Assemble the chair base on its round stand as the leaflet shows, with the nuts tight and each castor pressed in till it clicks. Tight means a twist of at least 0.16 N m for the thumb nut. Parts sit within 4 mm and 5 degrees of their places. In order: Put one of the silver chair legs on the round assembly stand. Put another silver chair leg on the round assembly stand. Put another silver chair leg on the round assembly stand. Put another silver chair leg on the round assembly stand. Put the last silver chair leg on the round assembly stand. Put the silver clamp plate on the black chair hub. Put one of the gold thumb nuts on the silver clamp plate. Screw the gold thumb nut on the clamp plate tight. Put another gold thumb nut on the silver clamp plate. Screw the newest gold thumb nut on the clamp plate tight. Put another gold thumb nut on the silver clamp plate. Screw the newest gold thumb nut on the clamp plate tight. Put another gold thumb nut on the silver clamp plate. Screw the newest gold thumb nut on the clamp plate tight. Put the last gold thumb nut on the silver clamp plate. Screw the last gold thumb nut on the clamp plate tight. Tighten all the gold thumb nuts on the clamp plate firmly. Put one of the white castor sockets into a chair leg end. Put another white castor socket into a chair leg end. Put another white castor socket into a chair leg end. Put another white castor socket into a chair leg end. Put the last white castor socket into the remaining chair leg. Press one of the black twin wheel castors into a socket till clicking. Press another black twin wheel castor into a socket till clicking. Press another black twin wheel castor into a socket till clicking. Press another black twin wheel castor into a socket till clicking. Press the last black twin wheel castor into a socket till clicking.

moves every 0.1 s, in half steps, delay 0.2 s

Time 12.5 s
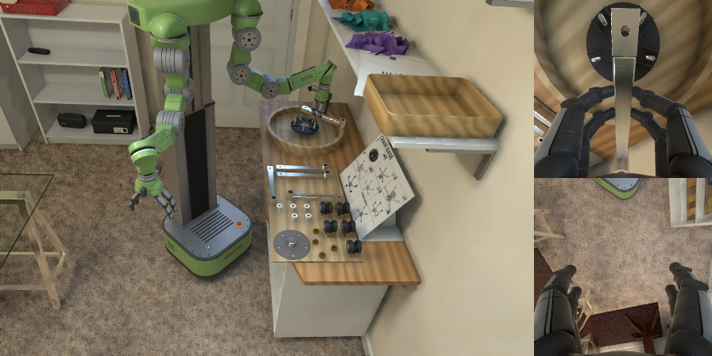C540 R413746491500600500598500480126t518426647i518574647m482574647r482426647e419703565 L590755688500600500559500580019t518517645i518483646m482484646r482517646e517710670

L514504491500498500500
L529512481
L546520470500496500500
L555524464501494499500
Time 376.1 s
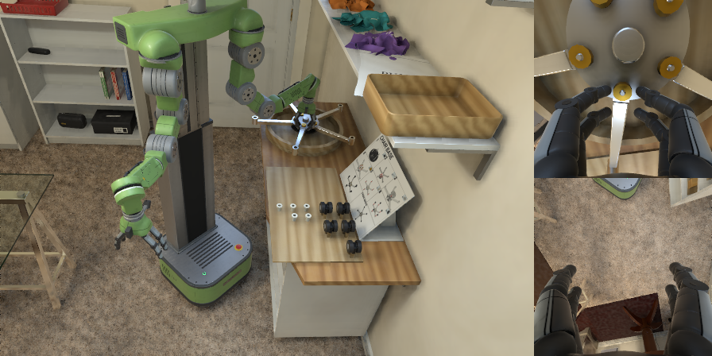C540 R413746447500600500598500479126t518426647i518574647m482574647r482426647e419701521 L570771681500600500599500489033t519525646i518476647m482475646r482525646e510718634

L500500500
hold
hold
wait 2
L499500501
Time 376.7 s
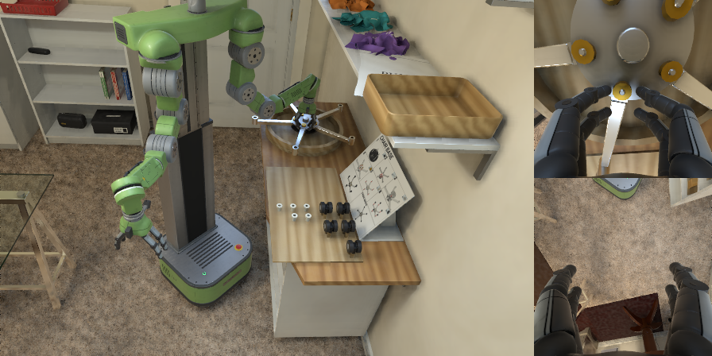C540 R413746447500600500598500479126t518426647i518574647m482574647r482426647e419701521 L571771681500600500600500491033t519525646i518476647m482475646r482525646e510718634

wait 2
Li500502500m500501500r500499500
Lt500494500i500507500m500507500r500494500
Lt500489500i500512500m500511500r500489500
Lt500489500m500511500r500489500
L500500500t500501500i500504498m500502499r500498499
Lt500491495i500519491m500513493r500487494
Lt500480489i500535481m500527484r500474485
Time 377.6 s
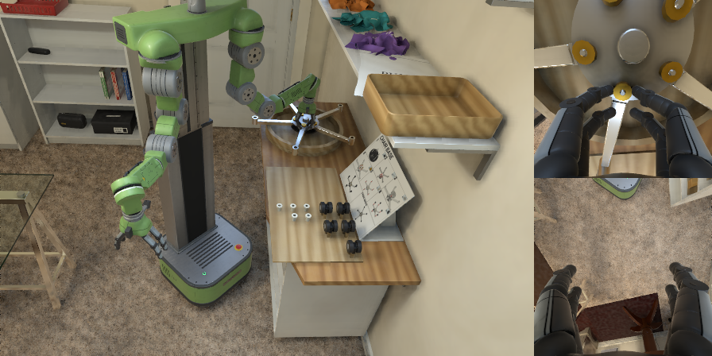C540 R413746447500600500598500479126t518426647i518574647m482574647r482426647e419701521 L571771681500600500600500491023t519518647i518480648m482485646r482515646e510718634

Lt500473485i500542474m500534478r500466478
Lm500524484r500475484
Lt500472486i500544474m500526484r500473484
hold
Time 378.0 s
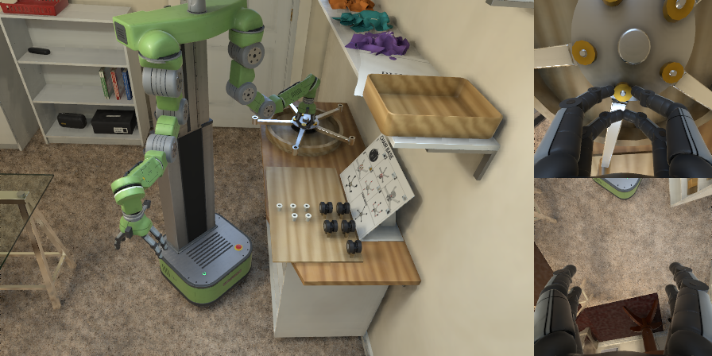C540 R413746447500600500598500479126t518426647i518574647m482574647r482426647e420701521 L570772681499600500600501491019t519517645i518482646m482496640r482506641e510718634

Li500543474
Lr500473482
L500498494
hold
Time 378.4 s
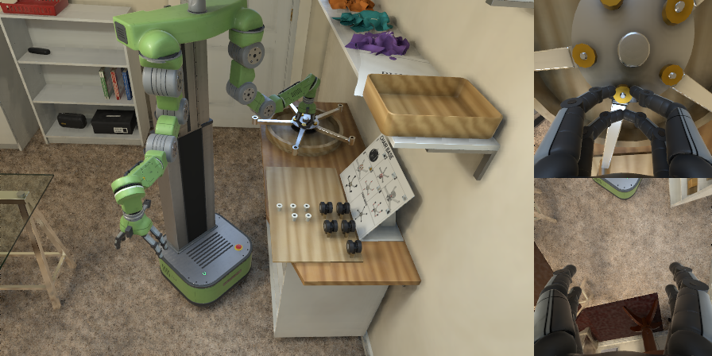C540 R413746447500600500598500479126t518426647i518574647m482574647r482426647e420701521 L571772682499600500600501491016t519515645i518483646m482496641r482505642e511718634

hold
L499498493499510499500
L496498493499524499500
L494498492500530500500
L494498492500532500500
L494498492499522499500
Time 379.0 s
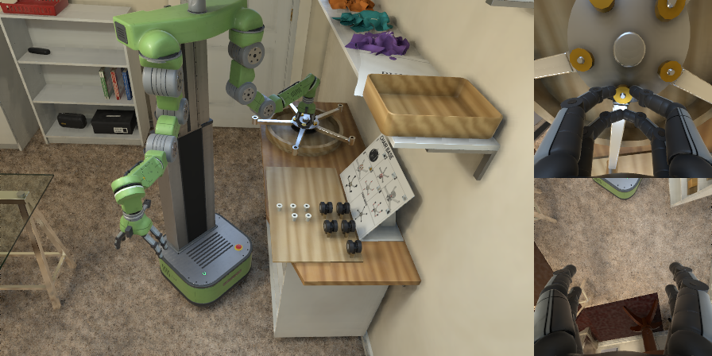C540 R413746448500600500598500479126t518426647i518574647m482574647r482426647e420701521 L570771682500600501597500477016t520515645i518484646m482496641r482505642e510718634

hold
hold
L497498497500500500500
hold
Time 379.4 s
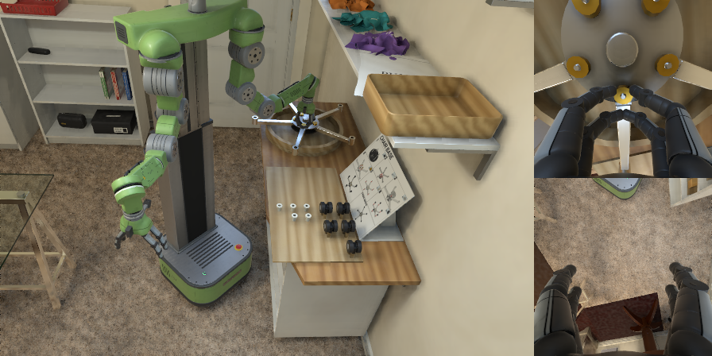C540 R413746448500600500598500479126t518426647i518574647m482574647r482426647e420701521 L570771682500600500595500469015t520515645i518484646m482496641r482505642e510718634

Lt498474486i501540475m500526483
Li501540475
Lt498475487i501538477m500525484r500474483
L498498490t499487495i501520491m500513493r500487493
L498498487499502499500t501500500i500501500m500499500r500501500
L497498486t501501500i500499500m500498500r500502500
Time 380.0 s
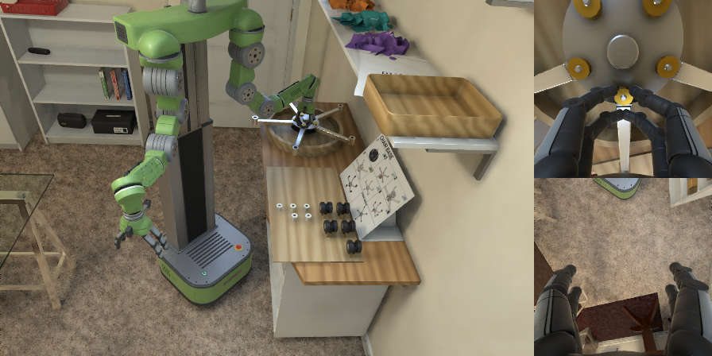C540 R413746447500600500598500479126t518426647i518574647m482574647r482426647e419701521 L570771683500600501595500469014t519515645i518485646m482496641r482505642e510718634

Lt500502500m500497500r500503500
L499500493499502501500t499501499i500500499m500497500
L499500496t499502499i500500499m500497500r500503500
Lt499506500i500496499m500488502r500511502
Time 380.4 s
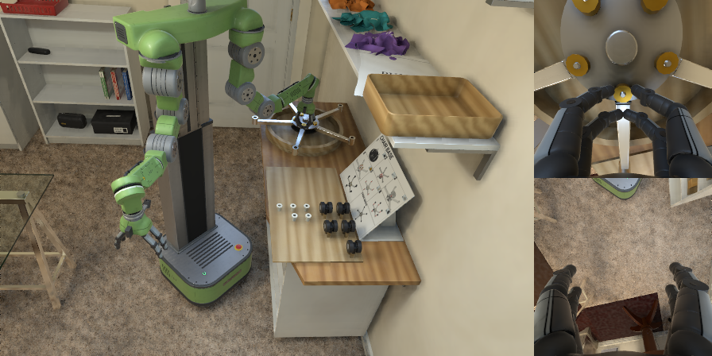C540 R413746447500600500598500479126t518426647i518574647m482574647r482426647e419701521 L570771681500600500595500468022t520519645i518480647m482493641r482508642e510718634

Lt499508502i500496500m500487504r500513504
Lt499505502i500495500m500488504r500512504
Lt499501501i500498500m500492503
hold
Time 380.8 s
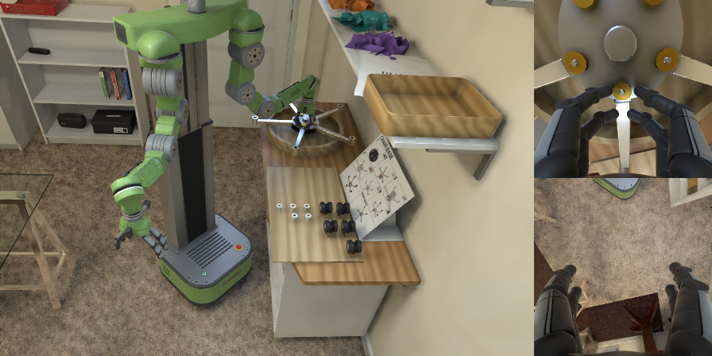C540 R413746447500600500598500479126t518426647i518574647m482574647r482426647e419701521 L570771681500600500595500468033t519525646i518477646m482482644r482519645e510718634

Li500501500r500502500
hold
Lr500501500
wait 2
Lt500497500i500502500m500502500r500497500
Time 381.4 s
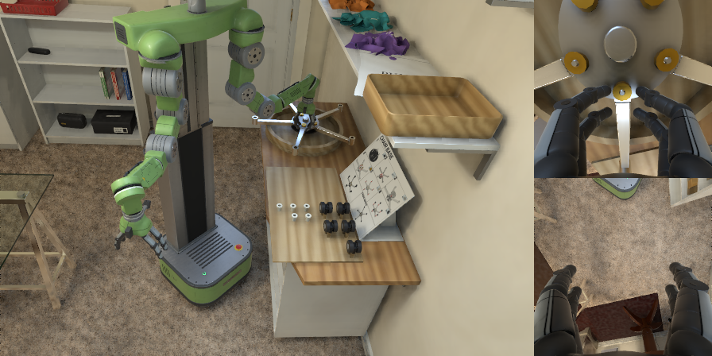C540 R413746447500600500598500479126t518426647i518574647m482574647r482426647e419701521 L570771681500600500595500468033t518525646i518476646m482476646r482524646e510718634

Lt500491500i500508500m500508500r500492500
Lt500488500i500511500m500511500r500489500
Lt500497500i500502500m500502500r500498500
Lt500493497i500513495m500510496r500489496
Lt500483490i500528486m500523487r500477487
Lt500473485i500539477m500534479r500465478
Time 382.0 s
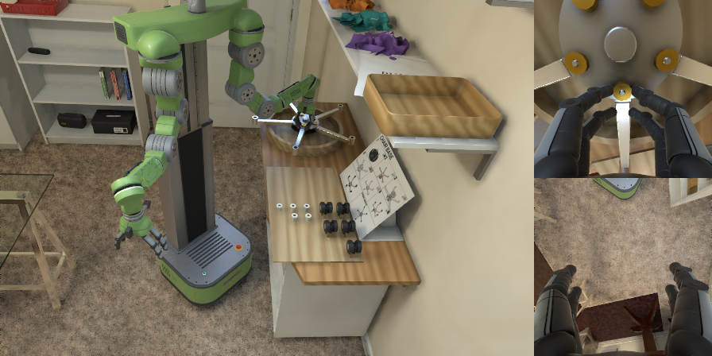C540 R413746447500600500598500479126t518426647i518574647m482574647r482426647e420701521 L570771681500600500595500468023t518518647i518479647m482484646r482516646e510718634

Lt500475486i500537479m500526484r500474484
Lt500473486i500539478m500524486r500476486
hold
hold
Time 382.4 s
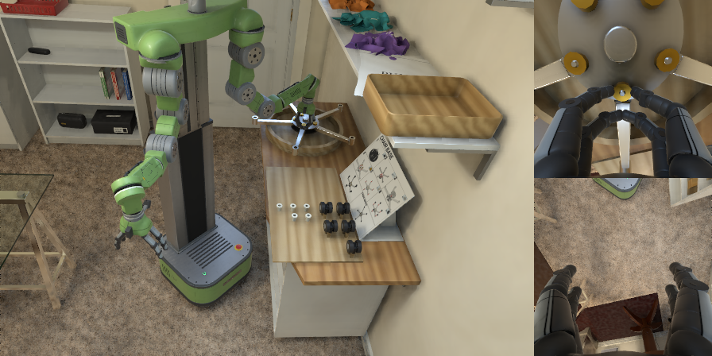C540 R413746447500600500598500479126t518426647i518574647m482574647r482426647e419701521 L570772681499600500595500468019t518516645i518481646m482495641r482505641e510718634

Li500540478r500476485
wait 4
L499496499
hold
hold
L496496499501512499500
L494496500501522499500
L494496500500526500500
L494496500500526500500
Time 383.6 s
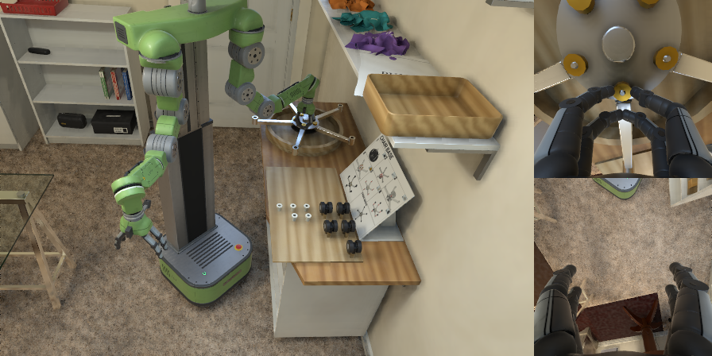C540 R413746447500600500598500479126t518426647i518574647m482574647r482426647e420701521 L569772681500600500592500460018t518516645i518482646m482495641r482505641e509718633

L496496501500516500500
hold
hold
L499498501501510499500
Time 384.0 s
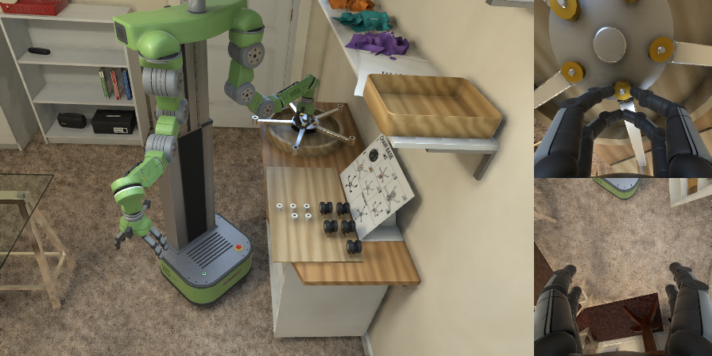C540 R413746447500600500598500479126t518426647i518574647m482574647r482426647e419701521 L569771681499600500586501449018t519516645i518482646m482495641r482505641e509717633

L496498501501520499500
L496496501499522499500
L497498503499520499500
L499498501500512500500
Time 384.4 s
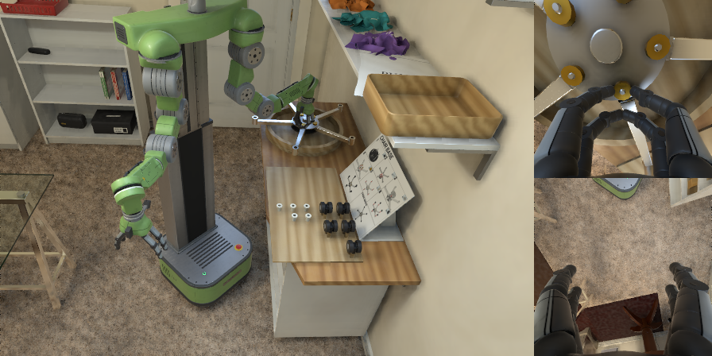C540 R413746447500600500598500479126t518426647i518574647m482574647r482426647e419701521 L568771681500600500580500440018t519516645i518482646m482495641r482505641e509717633

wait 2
Lt500486495i500522491m500513494r500487494
Lt500501500i500501500m500501500r500499500
Li500499500m500499500r500501500
Lt500501500i500499500m500499500r500501500
Lt500501499i500499499m500499499r500501499
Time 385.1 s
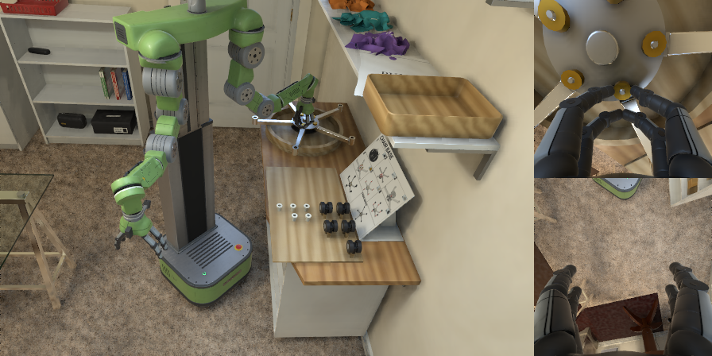C540 R413746447500600500598500479126t518426647i518574647m482574647r482426647e419701521 L568771681500600500577500437023t519518646i518479647m482493642r482507642e509717633

Lt500502500i500499500m500498500r500502500
Lt499506500i500496499m500490502r500511502
Lt499505501i500496500m500487504r500513504
Lm500487504r500513504
Li500500501m500491503r500509503
Li500501500
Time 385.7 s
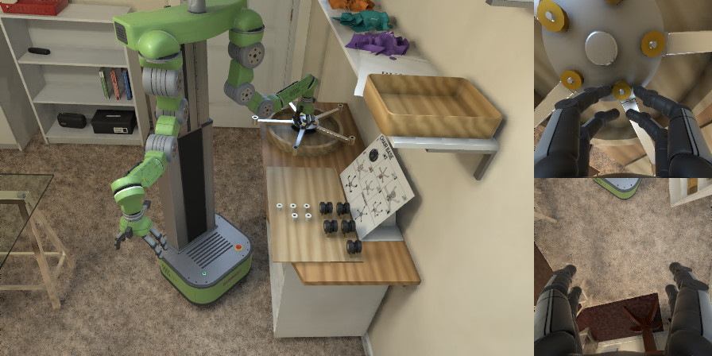C540 R413746447500600500598500479126t518426647i518574647m482574647r482426647e419701521 L568771681500600500577500436032t519523646i518475646m482483644r482517644e509717633

Lt500501501i500501500m500497501
hold
Lr500501500
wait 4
L499500501
hold
hold
hold
L499482501
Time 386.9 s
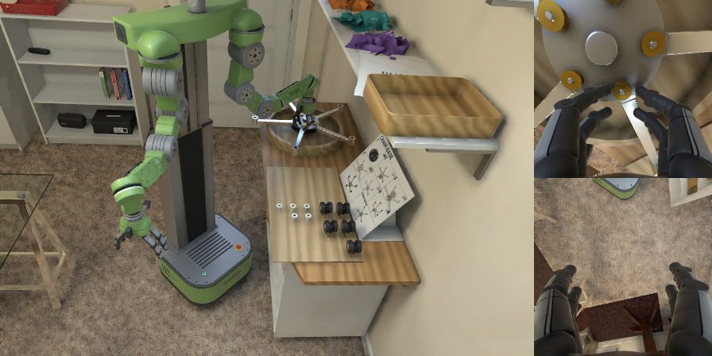C540 R413746447500600500598500479126t518426647i518574647m482574647r482426647e419701521 L568771681500600500577500436033t518525647i518475646m482476647r482524647e509717633

L496468504
L486472517500490500500
L475484531500480500500
L468492541500474500500
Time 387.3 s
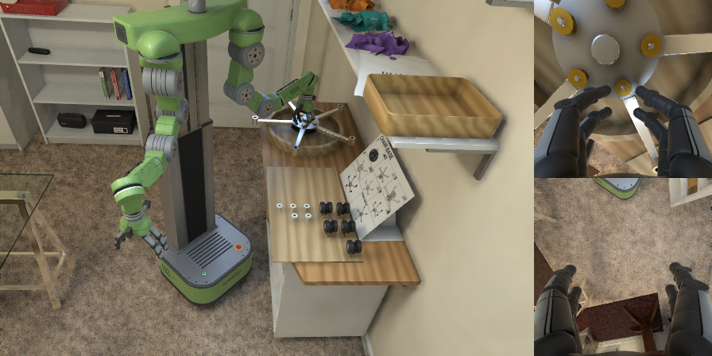C540 R413746447500600500598500479126t518426647i518574647m482574647r482426647e420701521 L567767683500600500579500439033t518525647i518475646m482476647r482524647e509715634

L465498547500470500500
L468500541500472500500
L474500533500478500500
L485500519501488501500
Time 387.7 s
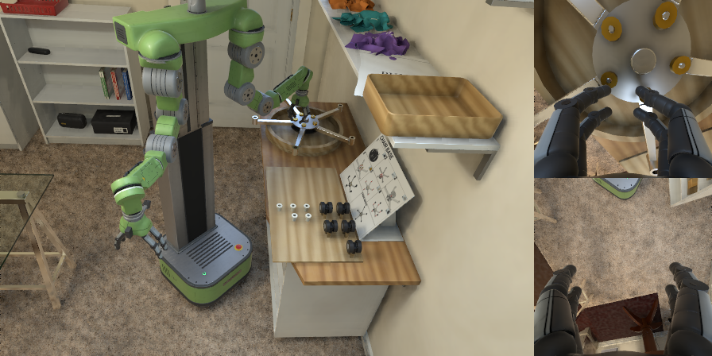C540 R413746447500600500598500479126t518426647i518574647m482574647r482426647e419701521 L560766692500600500590500456033t518525647i518475646m482476647r482524647e508715637

L493500507501496501500
L499498501
hold
hold
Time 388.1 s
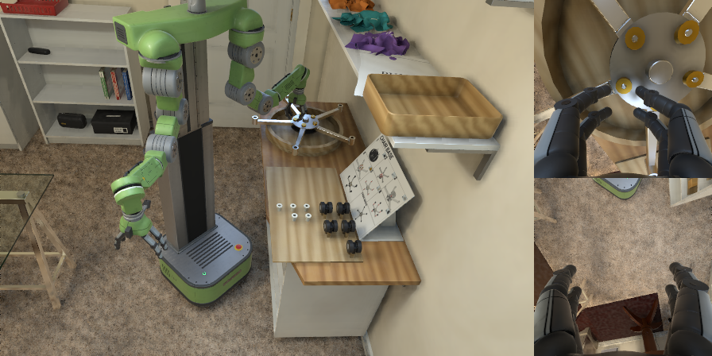C540 R413746447500600500598500479126t518426647i518574647m482574647r482426647e419701521 L558766694500600500592500461033t518525647i518475646m482476647r482524647e507715638

hold
L497506500499514499500
L496514501499526499500
L497524500500520500500
L500528500500510500500
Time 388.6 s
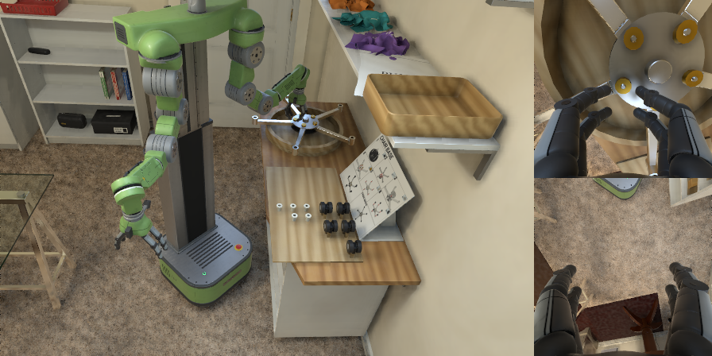C540 R413746447500600500598500479126t518426647i518574647m482574647r482426647e419701521 L558767694500600500589500455033t518525647i518475646m482476647r482524647e507715638

L500520500
L499508501500500500500
hold
hold
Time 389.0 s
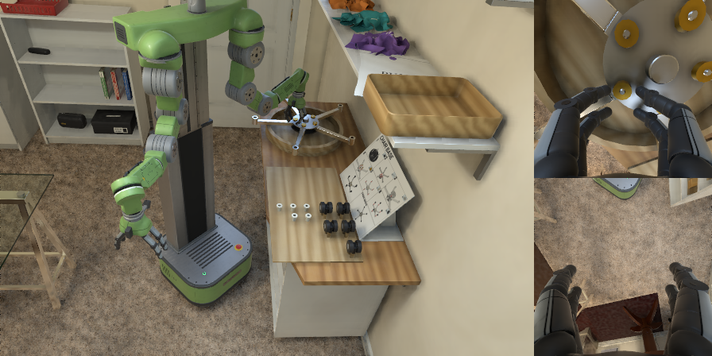C540 R413746447500600500598500479126t518426647i518574647m482574647r482426647e419701521 L558771694500600500586500449033t518525647i518475646m482476647r482524647e507716638

Lt500496500i500503500m500503500r500497500
Lt500491500i500508500m500509500r500492500
Lt500488500i500512500m500512500r500488500
Lt500494498i500508498m500508498r500492498
Lt500485493i500523490m500520490r500480491
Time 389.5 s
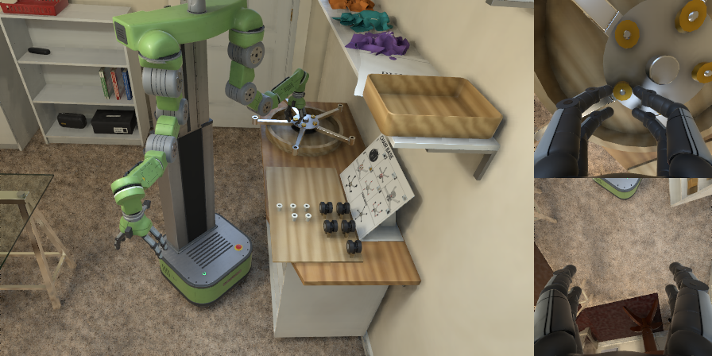C540 R413746447500600500598500479126t518426647i518574647m482574647r482426647e419701521 L558771695500600500586500449023t518519648i518479647m482483647r482518647e507716638

Lt500475486i500536479m500530481r500470481
Lt500472485i500538477m500530481r500470481
Lt500470485i500540477m500525485r500474484
Lt500471485r500475485
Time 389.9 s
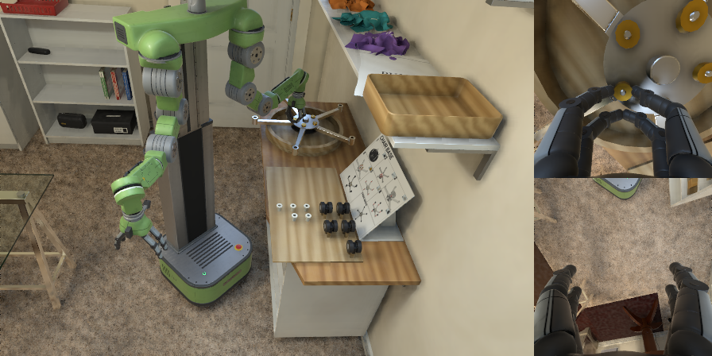C540 R413746447500600500598500479126t518426647i518574647m482574647r482426647e420701521 L558772695500600500586500449019t519517646i518482646m482495641r482505641e507716638

hold
hold
L496498501500516500500
L494498503500532500500
L493498504500536500500
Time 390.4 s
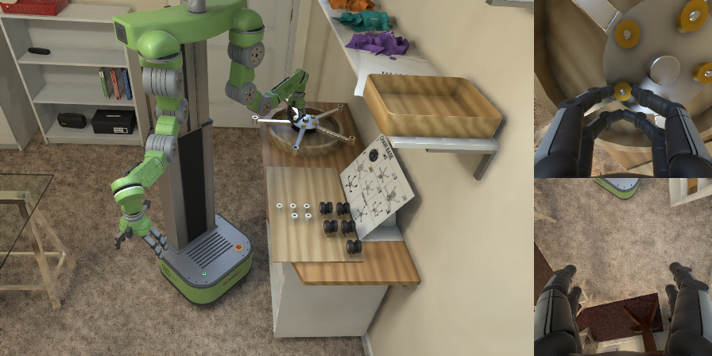C540 R413746447500600500598500479126t518426647i518574647m482574647r482426647e419701521 L558772695500600500584500445019t519517646i518482646m482495641r482505641e507716638

L494498503500534500500
L496498501500522500500
hold
hold
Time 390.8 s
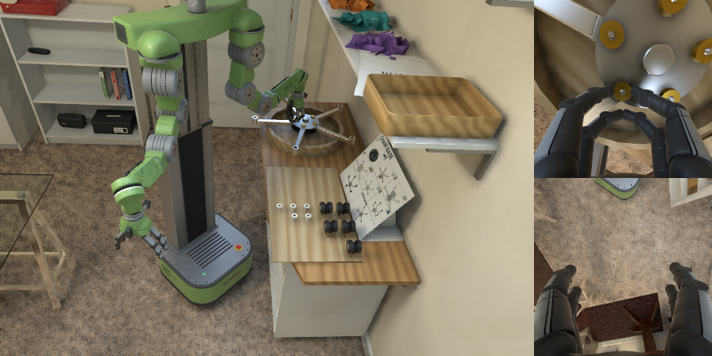C540 R413746447500600500598500479126t518426647i518574647m482574647r482426647e419701521 L557772695500600500569500427019t519517646i518481646m482495641r482505641e507716638

L497498503500512500500
L496498504500522500500
L497498503501516499500
hold
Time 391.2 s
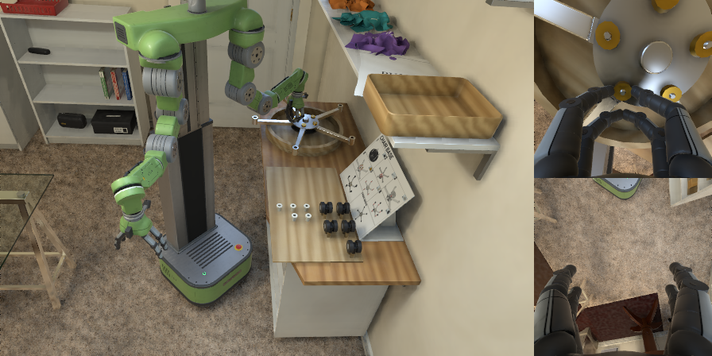C540 R413746447500600500598500479126t518426647i518574647m482574647r482426647e419701521 L557772695500600499562500422019t519517646i518482646m482495641r482505641e507715638

hold
L497498503500512500500
L497498503500522500500
L497498503500516500500
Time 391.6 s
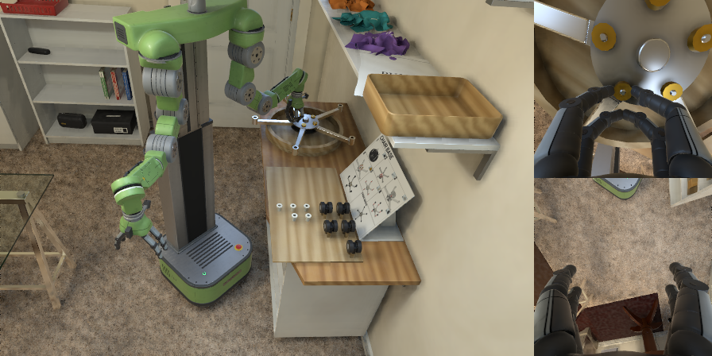C540 R413746447500600500598500479126t518426647i518574647m482574647r482426647e419701521 L556772696500600500558500419019t519517646i518481646m482495641r482505641e507715638

hold
hold
L496498501500514500500
L497498503500524500500
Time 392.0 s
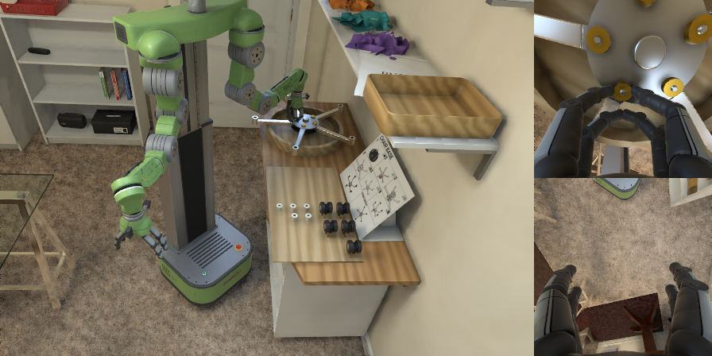C540 R413746447500600500598500479126t518426647i518574647m482574647r482426647e419701521 L556772696500600500553500415019t519517646i518481646m482495641r482505641e507715638

L497498503i501540476m500525484
L494498500499506499500i501540476
Li501539477
L491498497500500500500i501539477
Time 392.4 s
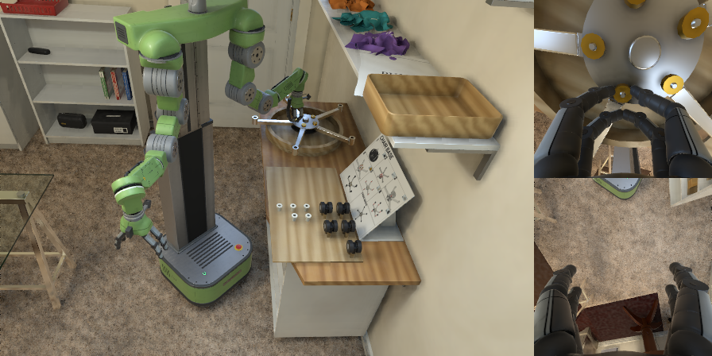C540 R413746447500600500598500479126t518426647i518574647m482574647r482426647e420701521 L557772697500600500543500410017t520516646i518483646m482496641r482505641e507714638

Li502539477
L491498497500508500500i502539477
L490498499500516500500i502539477
L489498500500520500500i502539477
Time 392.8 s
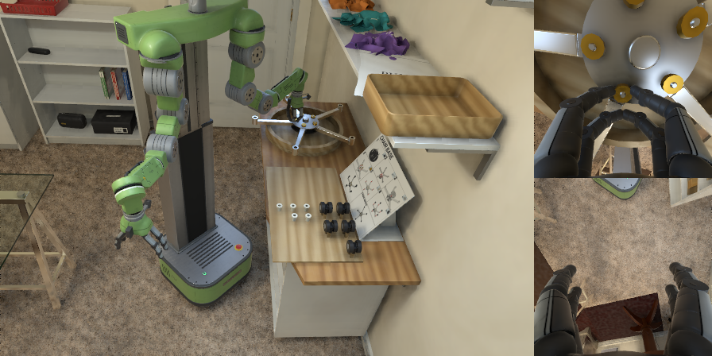C540 R413746447500600500598500479126t518426647i518574647m482574647r482426647e420701521 L557771697500600500540500408017t520516646i518482646m482496641r482505641e507714638

L489498500500520500500i502539477
L490498499500512500500i502539477
Li502539477
Li502539477
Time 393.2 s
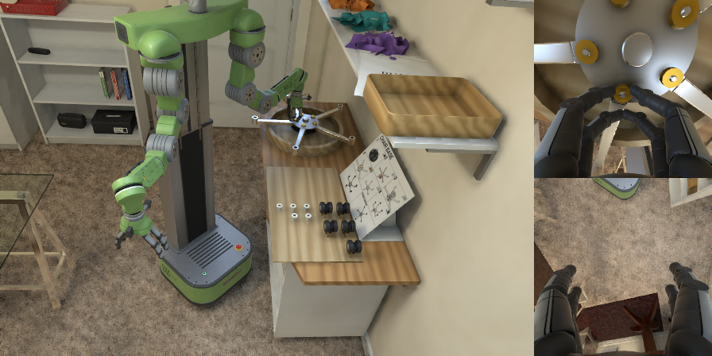C540 R413746447500600500598500479126t518426647i518574647m482574647r482426647e419701521 L557771697500600500528500404017t520516646i518483646m482496641r482505641e507714638

Li502539477
L496498499i503539477
Li503539477
Lt498473486i503539477
L493498499i503539477
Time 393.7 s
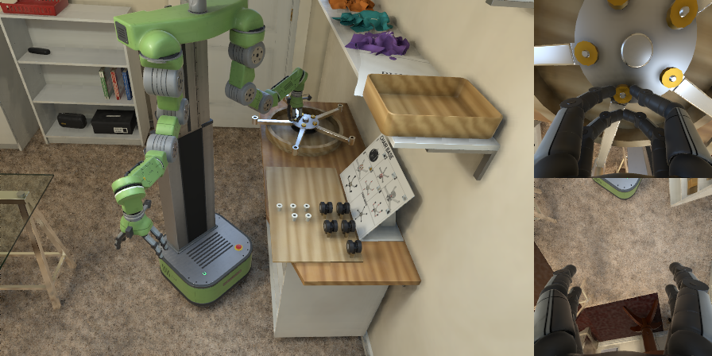C540 R413746447500600500598500479126t518426647i518574647m482574647r482426647e419701521 L557771697500600500528500404016t520515646i518483646m482496641r482505641e507714639

Lt498477489i503534482m500521487r500478487
L490498499t500490496i501515494m500510495r500490495
L486498497t501500500i500500501m500499500r500501500
Lt501501500i500499500m500498500r500502500
Lt500501500i500499500m500497500r500503500
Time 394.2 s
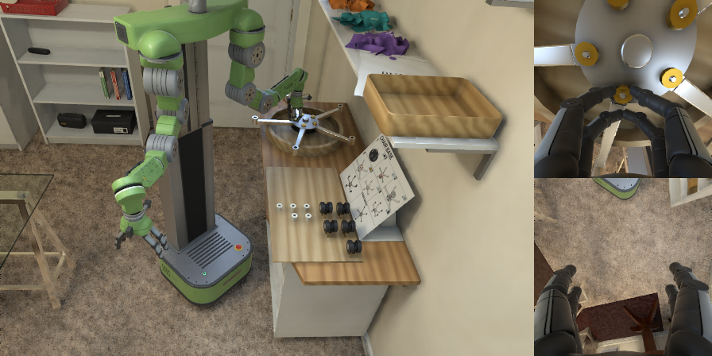C540 R413746447500600500598500479126t518426647i518574647m482574647r482426647e419701521 L557771697500600500528500404019t520517646i518482646m482495642r482506642e507714638

Lt499501499i500499499m500497500
Lt499502499i500497499m500495500r500505500
Lt499505499i500494500m500488503r500511503
Lt499506500i500493500m500487504r500513504
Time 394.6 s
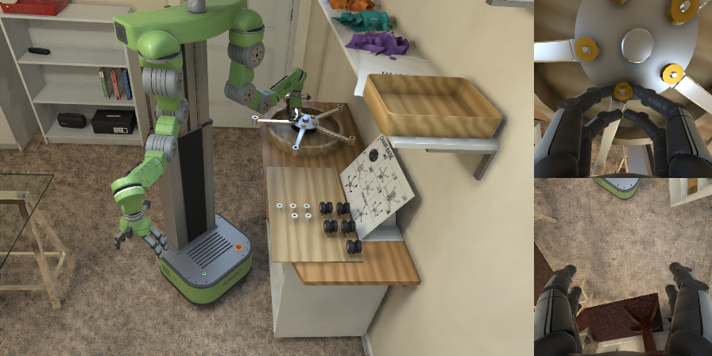C540 R413746447500600500598500479126t518426647i518574647m482574647r482426647e419701521 L555771697500600500528500404026t520521646i518479646m482490642r482511642e506714638

Lt499504501i500497501m500488504r500511504
Lt499501500i500500501
Lt500499500i500502500r500503501
Lt500499500r500502500
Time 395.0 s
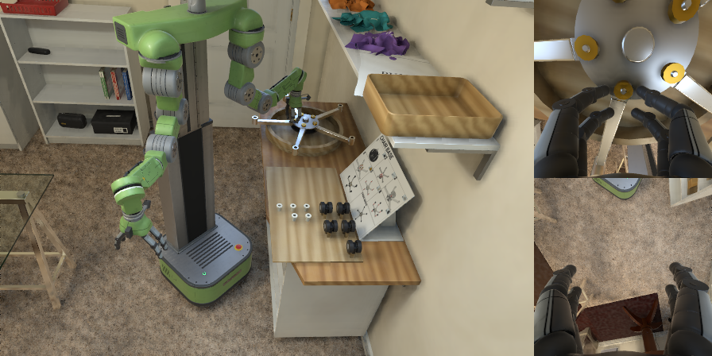C540 R413746447500600500598500479126t518426647i518574647m482574647r482426647e419701521 L555771697500600500528500404034t519525646i518475647m482477646r482523646e506714638

hold
Lr500501500
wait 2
L501500496500474500500
L504500493500448500500
L506500491500440500500m500499500
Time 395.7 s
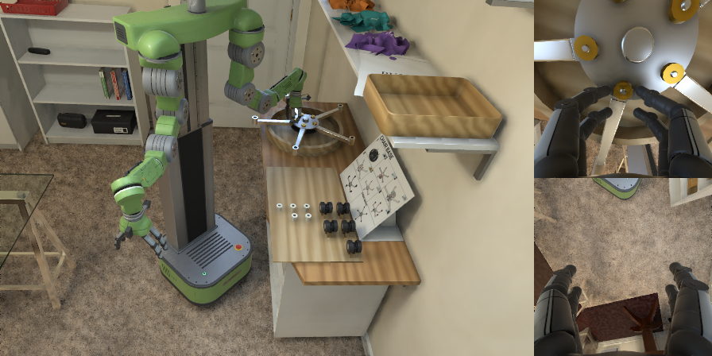C540 R413746447500600500598500479126t518426647i518574647m482574647r482426647e419701521 L556771697500600500535500407033t519525646i518476646m482476646r482524646e506714638

L507498493500438500500
L506498494500438500500
L504500496500444500500
L503500497500466500500
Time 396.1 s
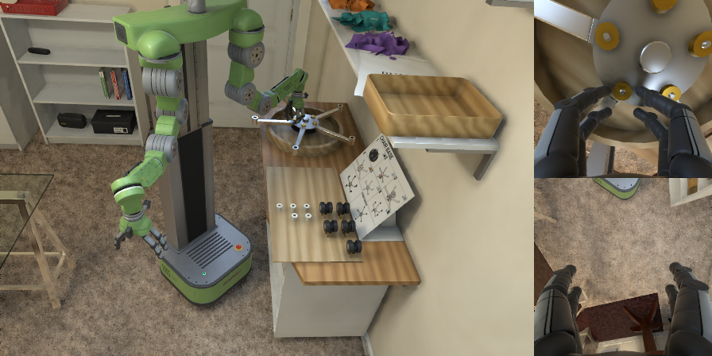C540 R413746447500600500598500479126t518426647i518574647m482574647r482426647e420701521 L557771695500600500577500437033t519525646i518476646m482476646r482524646e507716637

L501500499500488500500
hold
hold
Lt500498500i500502500m500502500r500498500
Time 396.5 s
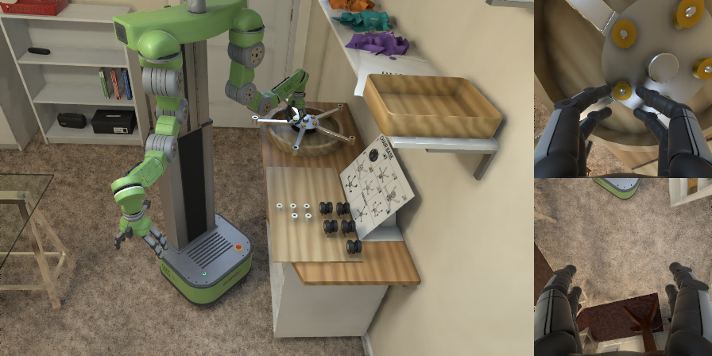C540 R413746447500600500598500479126t518426647i518574647m482574647r482426647e420701521 L558771695500600500583500445033t519525646i518476646m482476646r482524646e507716637

Lt500492500i500508500m500507500r500492500
Lt500488500i500511500m500511500r500488500
Lt500494500i500505500m500505500r500495500
Lt500494497i500511496m500509496r500491496
Lt500484491i500526487m500522489r500479488
Lt500474485i500539477m500533480r500467479
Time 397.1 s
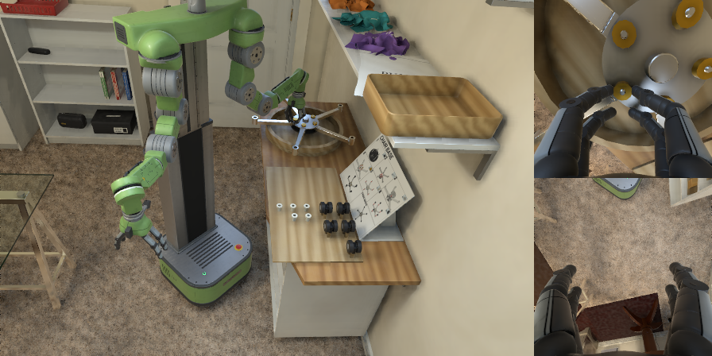C540 R413746447500600500598500479126t518426647i518574647m482574647r482426647e419701521 L558771695500600500583500445022t519518647i518480647m482484646r482515646e507716637

Lm500526484r500474484
Lt500472486i500540477m500524485r500476486
Lm500524486
hold
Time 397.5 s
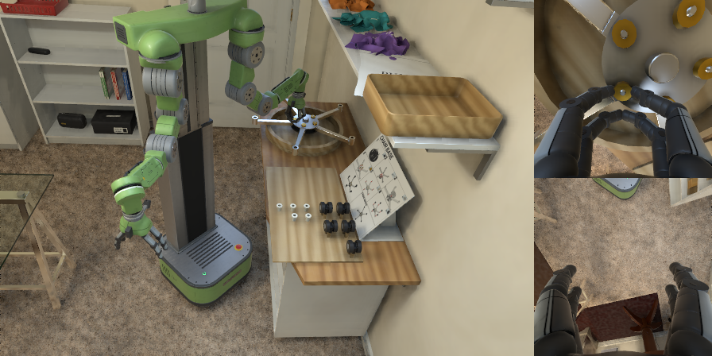C540 R413746447500600500598500479126t518426647i518574647m482574647r482426647e419701521 L558772695500600500583500444019t518516645i518482646m482495641r482505641e507716637

hold
hold
L499496499
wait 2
L497496500499512499500i500541476m500525484r500475484
L494496500499526499500
L494496500500530500500
L496496501501530499500
